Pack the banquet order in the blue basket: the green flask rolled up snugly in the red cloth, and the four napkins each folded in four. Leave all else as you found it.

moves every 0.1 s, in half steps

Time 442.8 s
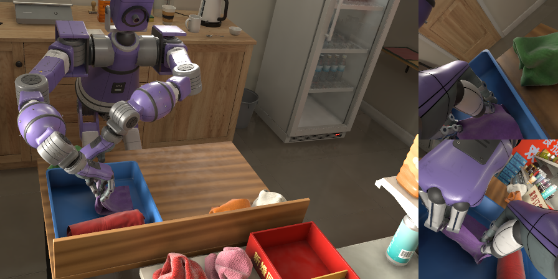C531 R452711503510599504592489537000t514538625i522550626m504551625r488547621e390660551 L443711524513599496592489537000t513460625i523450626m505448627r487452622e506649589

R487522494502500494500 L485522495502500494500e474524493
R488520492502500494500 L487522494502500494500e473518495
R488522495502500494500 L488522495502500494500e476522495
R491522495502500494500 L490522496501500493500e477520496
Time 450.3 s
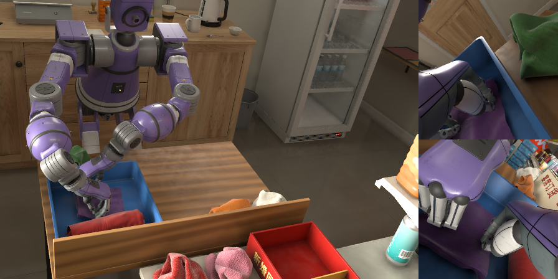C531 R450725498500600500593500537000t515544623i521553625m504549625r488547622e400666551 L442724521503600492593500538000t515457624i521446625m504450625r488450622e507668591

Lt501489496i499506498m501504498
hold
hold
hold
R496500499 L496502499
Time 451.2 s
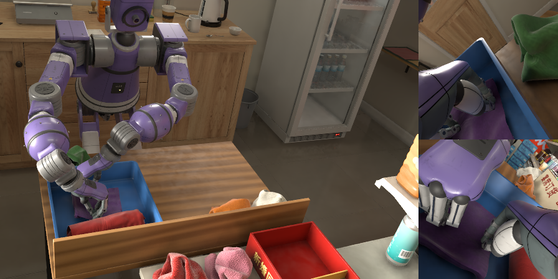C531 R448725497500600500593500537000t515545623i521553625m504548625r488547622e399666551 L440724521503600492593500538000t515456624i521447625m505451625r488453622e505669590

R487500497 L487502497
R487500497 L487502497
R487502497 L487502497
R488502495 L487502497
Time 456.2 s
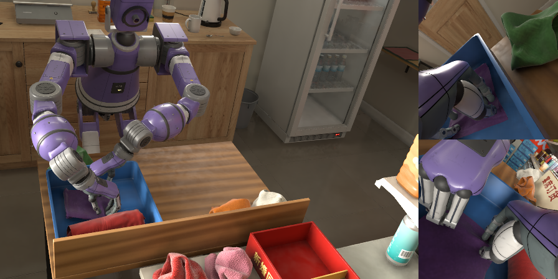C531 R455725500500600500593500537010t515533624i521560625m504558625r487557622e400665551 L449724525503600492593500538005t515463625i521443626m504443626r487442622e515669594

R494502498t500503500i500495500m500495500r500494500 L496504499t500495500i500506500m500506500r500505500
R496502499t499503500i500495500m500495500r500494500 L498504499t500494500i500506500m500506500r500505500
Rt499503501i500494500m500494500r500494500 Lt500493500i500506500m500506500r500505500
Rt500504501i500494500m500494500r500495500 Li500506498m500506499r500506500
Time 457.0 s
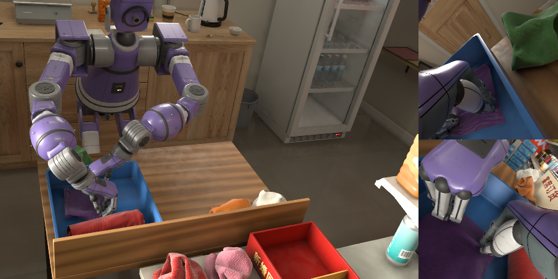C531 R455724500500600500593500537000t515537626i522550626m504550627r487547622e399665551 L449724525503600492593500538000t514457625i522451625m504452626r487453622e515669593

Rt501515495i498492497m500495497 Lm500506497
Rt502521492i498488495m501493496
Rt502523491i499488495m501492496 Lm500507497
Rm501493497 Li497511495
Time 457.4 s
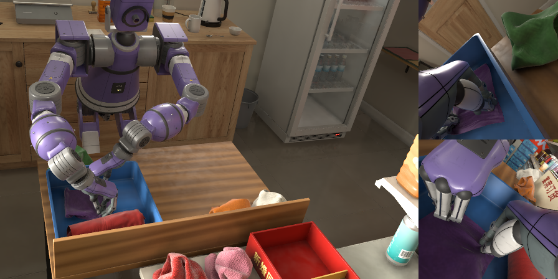C531 R455724500500600500593500537000t515538626i523547625m504548626r487547622e399665551 L449725525503600492593500538000t514456625i523452625m503452626r487453622e515669593

L498502499
R498498499 L498496499e500490497
R496492499 L496490499
R494486498 L494484498
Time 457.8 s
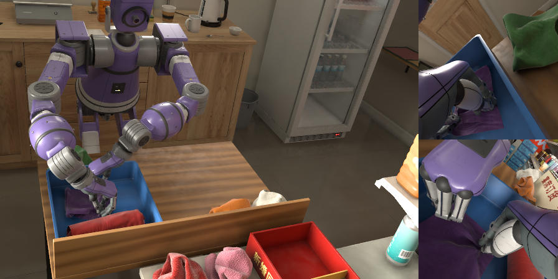C531 R454723500500600500593500537000t514539625i523546624m504548626r487547622e398665551 L448723525503600492593500538000t514455625i523451625m503452626r487453622e515668593

R494482498 L494482498
R495482496 L496482499
R497482497 L496484499
R496482499 L496484499
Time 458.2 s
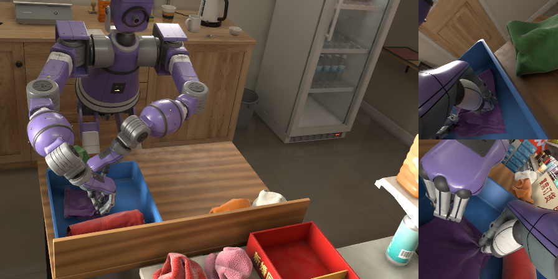C531 R453720499500600500593500537000t514539625i523546624m504548626r487547622e398663550 L447720524503600492593500538000t514455625i523451625m503452626r487453622e514666593

R496482499 L497482497t501502499i498499500m501497499r500496500
R496484499 L494482498
R497484497 L497484497
L498490499t501496499i499503499m500501500
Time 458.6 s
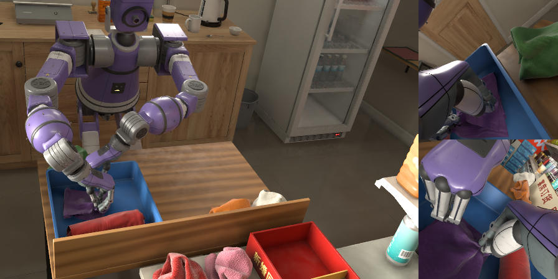C531 R452716499500600500593500537000t514539625i523546624m504548626r487547622e397662550 L446716524503600492593500538000t514458624i521449626m504450625r487449622e513664592

Lt502494499m500501500
Li500503499
Lt501496499i500502499
Lt501497499
Lt501498499
hold
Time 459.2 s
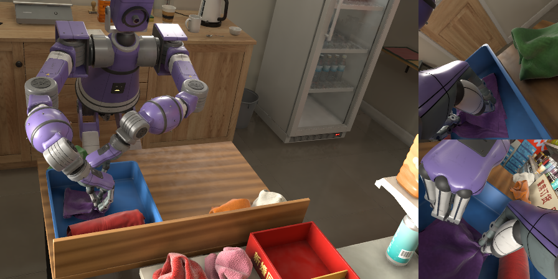C531 R452716499500600500593500537000t514539625i523546624m504548626r487547622e397661550 L446716524503600492593500538000t514458625i521449626m504450625r487449622e513664592

Lt501497498
Lt501496498
Li500503499
R497498500 L500498500
R490488496 L502482501t501501500i500497500m500496500r500495500
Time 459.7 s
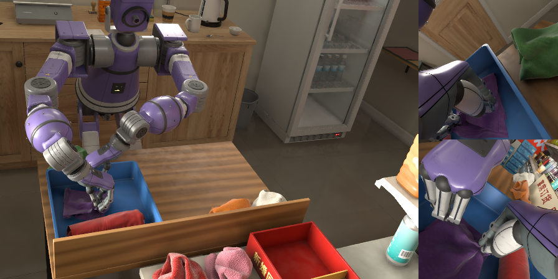C531 R452716499500600500593500537000t514539625i523546624m504548626r487547622e397661550 L446716524503600492593500538000t514458624i521449625m504450625r487449622e513664592

R480476493e495480496 L503464503t501511501i501488501m500491500r500488500
R477466490 L506454505t501518500i501482500m500480502r500484500
R478464492 L508454507i500485500m500486500r501490500
R482462493 L511456509m500491500r500492500
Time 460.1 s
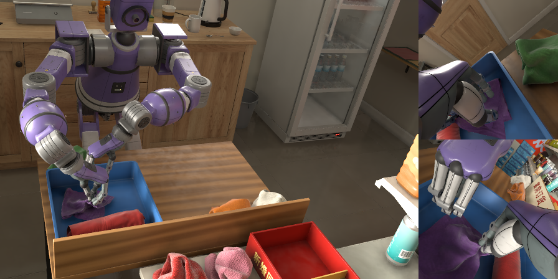C531 R448709497500600500593500537000t514539625i523546624m504548626r487547622e395657550 L448707525503600492593500538027t515474624i522432626m504433626r488434622e515660592

R488458495 L513456509t500503500i499498500m500497499
R494452498 L516454512498500499500e525470511
R499450502 L521454516494500498500e531466513
R502442504 L527454524494498498500
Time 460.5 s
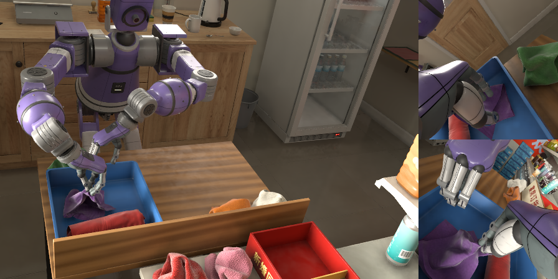C531 R447699497500600500593500537000t514539625i523546624m504548626r487547622e394653550 L451697528504599489593500538030t515476624i521431626m504431625r487430622e520654594

R503438508 L533456529494498498500
R506434511 L539456534494498498500
R506430511 L545454539493498496500
R508428512 L548456542493498496500
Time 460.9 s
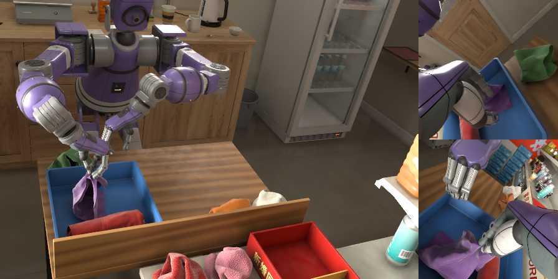C531 R448685499500600500593500537000t514539625i523546624m504548626r487547622e393647550 L460688535507599484592500540030t515476624i521431626m504430625r487430622e531649600

R509430514 L550460540494498498500e553472543
R511434515 L548462542494498498500
R514434517 L548464542493498496500
R523436520502502501500 L549470545491498495500
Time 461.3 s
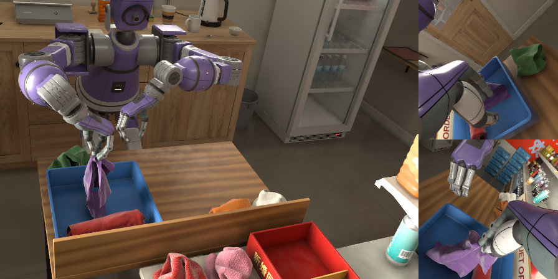C531 R450671502500600500593500537000t514539625i523546624m504548626r487547622e394640551 L470680543509597479591500541030t515476624i521431626m504430625r487430622e541644609

R533432523500504500500e511460509 L550470546491496495500
R545430528500506500500 L552470547491496495500
R551430533500506500500 L552472547491498495500e541484559
R558432537500504500500 L552472547490498494500
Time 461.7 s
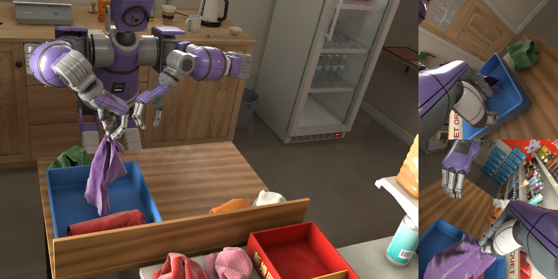C531 R460657508500600500594500533000t514539625i523546624m504548626r487547622e397632553 L481674553513595472590500543030t515476624i521431626m504430625r487430622e551641621

R562438538500504500500 L552476547490498494500
R565450538500506500500 L547478543490496494500
R566460536 L544482538491496495500
R562476532501504498500 L538484530491498495500
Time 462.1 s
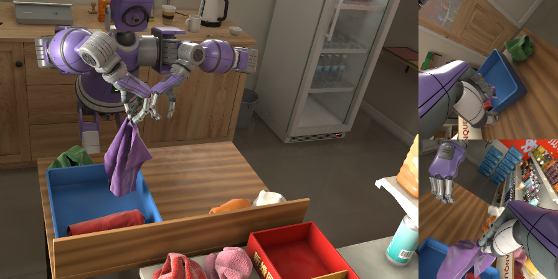C531 R473647516500600500595500531000t514539625i523546624m504548626r487547622e405627555 L491670561518592465589500545030t515476624i521431626m504430625r487430622e558640634

R560486531e528484511 L534486525493500496500
R559494530 L531488522493500496500
R559496530 L528488519494500498500
R559498530 L527488518494500498500
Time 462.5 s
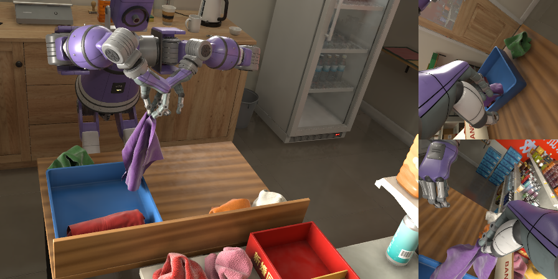C531 R485646523500600500596500530000t514539625i523546624m504548626r487547622e412624557 L497667565520590460589500545030t515476624i521431626m504430625r487430622e561641642

R560498528 L527490518495500496500
R562498530 L525492517495500496500
R563498531 L524492515493500496500
R562498530 L519494514493500496500
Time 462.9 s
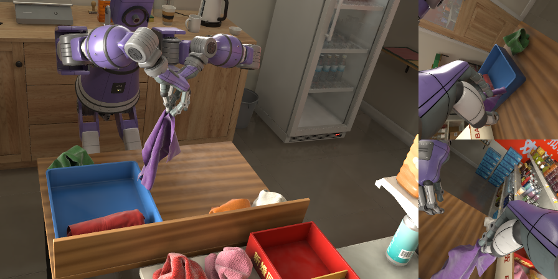C531 R498645529500600500596500530000t514539625i523546624m504548626r487547622e421624560 L502665569522587456589500545030t515476624i521431626m504430625r487430622e563642649

R563500528 L516494512494500498500
R566500528 L515496507494500498500
R563500528 L510498506495500496500
R540500518
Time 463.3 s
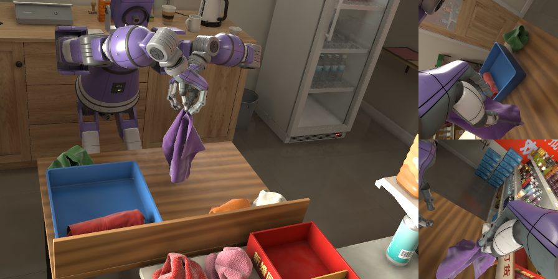C531 R511645535500600501595500530000t514539625i523546624m504548626r487547622e434624566 L505664570524585453589500545030t515476624i521431626m504430625r487430622e564643654

R515500507 L502498501
hold
hold
hold
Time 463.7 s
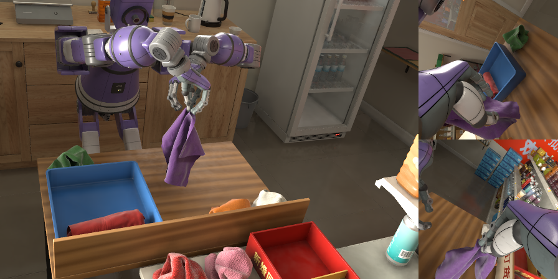C531 R512645535500600500596500530000t514539625i523546624m504548626r487547622e436624567 L505664570524585453589500545030t515476624i521431626m504430625r487430622e564643654

hold
hold
hold
hold
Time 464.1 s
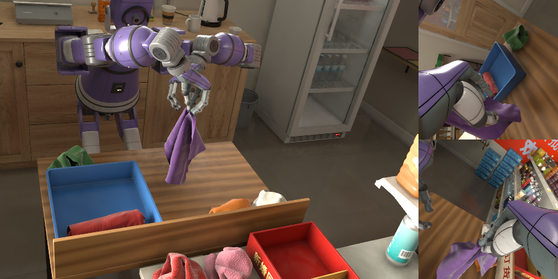C531 R512645535500600500596500530000t514539625i523546624m504548626r487547622e436624567 L505664570524585453589500545030t515476624i521431626m504430625r487430622e564643654

hold
hold
hold
hold
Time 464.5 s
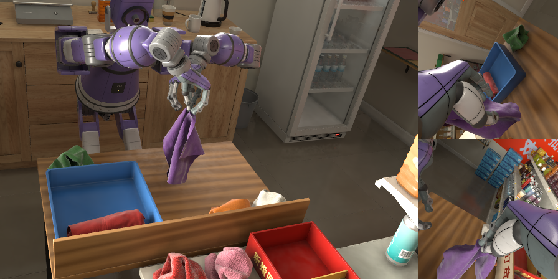C531 R512645535500600500596500530000t514539625i523546624m504548626r487547622e436624567 L505664570524585453589500545030t515476624i521431626m504430625r487430622e564643654

hold
hold
hold
hold
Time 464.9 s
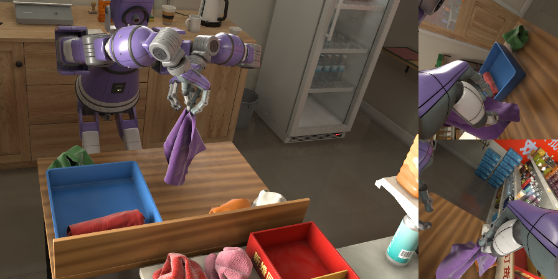C531 R512645535500600500596500530000t514539625i523546624m504548626r487547622e436624567 L505664570524585453589500545030t515476624i521431626m504430625r487430622e564643654

hold
hold
hold
hold
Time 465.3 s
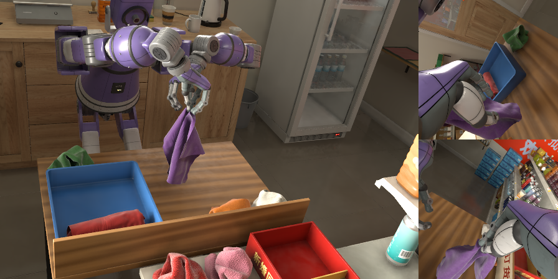C531 R512645535500600500596500530000t514539625i523546624m504548626r487547622e436624567 L505664570524585453589500545030t515476624i521431626m504430625r487430622e564643654

hold
hold
hold
hold
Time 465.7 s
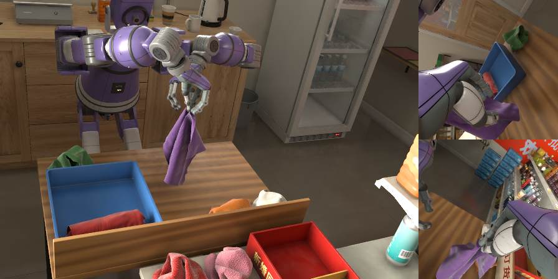C531 R512645535500600500596500530000t514539625i523546624m504548626r487547622e436624567 L505664570524585453589500545030t515476624i521431626m504430625r487430622e564643654

hold
hold
hold
hold
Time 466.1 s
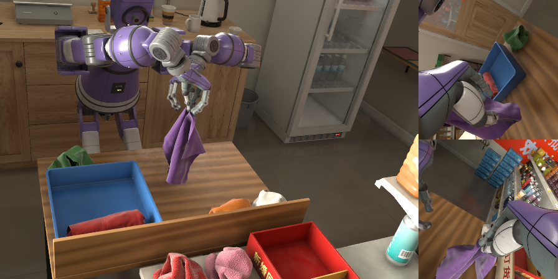C531 R512645535500600500596500530000t514539625i523546624m504548626r487547622e436624567 L505664570524585453589500545030t515476624i521431626m504430625r487430622e564643654

hold
hold
hold
hold
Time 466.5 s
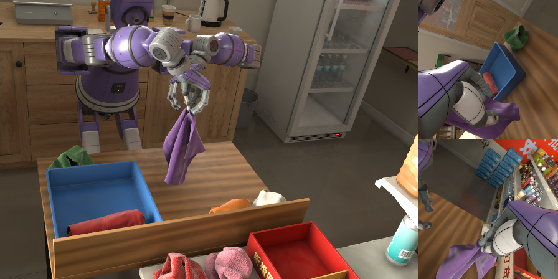C531 R512645535500600500596500530000t514539625i523546624m504548626r487547622e436624567 L505664570524585453589500545030t515476624i521431626m504430625r487430622e564643654

hold
hold
hold
hold
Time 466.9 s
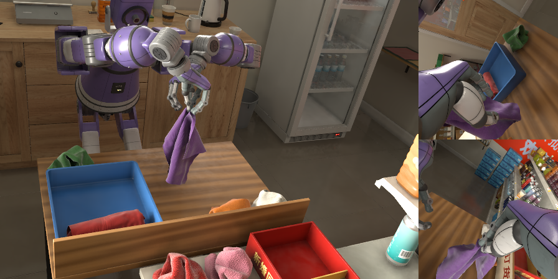C531 R512645535500600500596500530000t514539625i523546624m504548626r487547622e436624567 L505664570524585453589500545030t515476624i521431626m504430625r487430622e564643654

hold
hold
hold
hold
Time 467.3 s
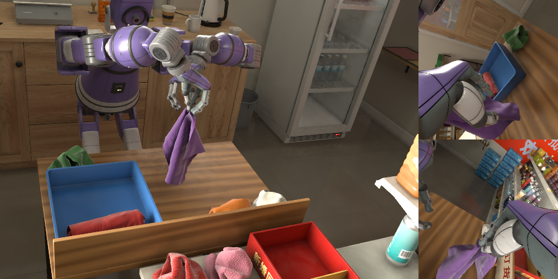C531 R512645535500600500596500530000t514539625i523546624m504548626r487547622e436624567 L505664570524585453589500545030t515476624i521431626m504430625r487430622e564643654

hold
hold
hold
hold
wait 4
